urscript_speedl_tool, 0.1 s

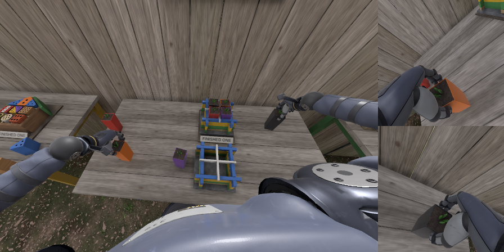R 514 545 470, 0 100 0, 37 0 93, 51, tips 15 12 125, 24 77 125, 6 78 125, -10 40 59, -21 39 54. L -333 539 264, 0 100 0, -14 0 -99, 51, tips 15 -13 124, 24 -79 125, 7 -79 125, -9 -40 59, -21 -40 53. Base. Camera 702, 0 82 58, 100 0 0

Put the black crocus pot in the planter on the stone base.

speedl(in_tool([0.082, -0.110, -0.048, 0.00, -0.01, -1.12]), a=5) # right
rq_move(158) # right
set_thumb([0.000, 0.000, 0.000]) # right
set_index([0.000, 0.000, 0.000]) # right
set_middle([0.000, 0.000, 0.000]) # right
set_ring([0.000, 0.000, 0.000]) # right
set_little([-0.003, 0.008, -0.012]) # right
speedl(in_tool([0.218, -0.041, -0.136, 0.00, -0.01, 0.62]), a=5) # left
rq_move(159) # left
set_thumb([0.000, 0.000, 0.000]) # left
set_index([0.000, 0.000, 0.000]) # left
set_middle([0.000, 0.000, 0.000]) # left
set_ring([0.000, 0.000, 0.000]) # left
set_little([0.000, 0.000, 0.000]) # left
set_base([0.000, 0.000, 0.00])
